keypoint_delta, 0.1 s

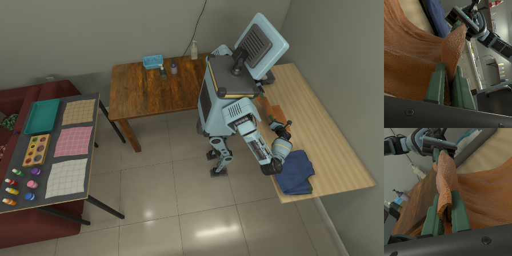R 557 1249 913, -17 14 98, 86 51 7, 10. L 528 1251 1098, 10 15 -98, -52 -84 -18, 11. Base. Camera 2207, -3 83 55, 100 4 0

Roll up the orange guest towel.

R503497499506495502495494501 L503497502506497501495493497
